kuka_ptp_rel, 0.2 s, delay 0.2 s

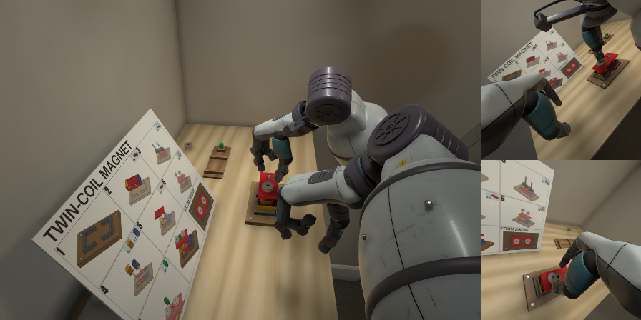R joints 37 10 -21 123 -15 -115 45, 626 -164 131, 1 -1 -100, 82 -57 1, 20, tips 21 30 153, 23 86 155, 9 54 91. L joints 81 47 -81 137 35 -87 77, 520 58 153, 1 0 -100, -98 18 -1, 29, tips 22 -24 154, 22 -92 155, 9 -54 92. Torso joints 525. Base. Camera 523 478 570, 22 -81 -54, -96 -27 0

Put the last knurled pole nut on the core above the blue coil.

R: PTP_REL {A1 1.30, A2 0.62, A3 1.95, A4 -3.20, A5 1.44, A6 2.32, A7 -0.81}
R: GRIP(25.9)
L: PTP_REL {A1 -0.02, A2 0.07, A3 0.01, A4 -0.02, A5 0.02, A6 0.10, A7 -0.04}
L: GRIP(29.4)
